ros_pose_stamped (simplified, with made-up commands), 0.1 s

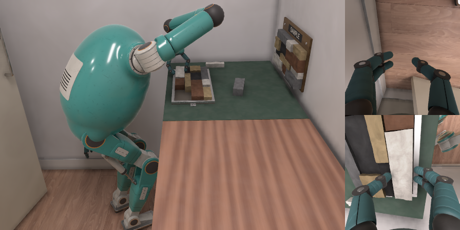R 362 17 843, 13 -9 -99, -85 49 -16, 48, tips 0 -33 145, 12 32 146, -12 32 146. L -118 397 248, -3 7 -100, -48 -88 -5, 40, tips 0 29 146, 12 -28 147, -12 -28 147. Base. Camera -418 -1427 1484, 39 78 -49, 88 -47 -3
right_pose: {position: {x: 0.3622, y: 0.0168, z: 0.8427}, orientation: {x: -0.498, y: 0.864, z: -0.074, w: 0.035}}
right_gripper: {position: 0.0477}
right_thumb: {thumb_x: 0.0000, thumb_y: -0.0326, thumb_z: 0.1450}
right_index: {index_x: 0.0115, index_y: 0.0321, index_z: 0.1465}
right_middle: {middle_x: -0.0115, middle_y: 0.0322, middle_z: 0.1464}
left_pose: {position: {x: -0.1184, y: 0.3967, z: 0.2479}, orientation: {x: -0.968, y: 0.247, z: 0.023, w: 0.030}}
left_gripper: {position: 0.0399}
left_thumb: {thumb_x: 0.0000, thumb_y: 0.0290, thumb_z: 0.1456}
left_index: {index_x: 0.0115, index_y: -0.0280, index_z: 0.1466}
left_middle: {middle_x: -0.0115, middle_y: -0.0280, middle_z: 0.1466}
base: {forward: 0.0000, left: 0.0000, turn_left: 0.000}

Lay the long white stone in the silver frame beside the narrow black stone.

right_pose: {position: {x: 0.3620, y: 0.0167, z: 0.8436}, orientation: {x: -0.498, y: 0.863, z: -0.074, w: 0.035}}
right_gripper: {position: 0.0547}
right_thumb: {thumb_x: 0.0000, thumb_y: -0.0363, thumb_z: 0.1452}
right_index: {index_x: 0.0115, index_y: 0.0354, index_z: 0.1465}
right_middle: {middle_x: -0.0115, middle_y: 0.0341, middle_z: 0.1464}
left_pose: {position: {x: -0.1184, y: 0.3967, z: 0.2480}, orientation: {x: -0.968, y: 0.247, z: 0.023, w: 0.030}}
left_gripper: {position: 0.0403}
left_thumb: {thumb_x: 0.0000, thumb_y: 0.0287, thumb_z: 0.1458}
left_index: {index_x: 0.0115, index_y: -0.0283, index_z: 0.1467}
left_middle: {middle_x: -0.0115, middle_y: -0.0283, middle_z: 0.1467}
base: {forward: 0.0000, left: -0.0001, turn_left: 0.000}
